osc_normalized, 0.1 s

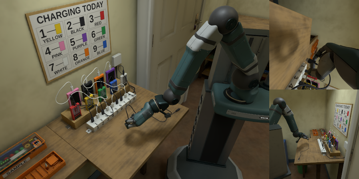R 288 -511 89, -22 -79 -57, 95 -29 4, 5, tips 17 30 106, 19 56 109, 6 45 64. Base. Camera 926 -341 749, -79 -17 -59, -21 98 0

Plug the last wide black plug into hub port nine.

[-0.011, -0.005, 0.001, -0.019, 0.014, 0.015, 0.96, 0.000, 0.000, 0.000, 0.000, 0.000, 0.000, 0.000, 0.000, 0.000, 0.000, 0.000, 0.000]
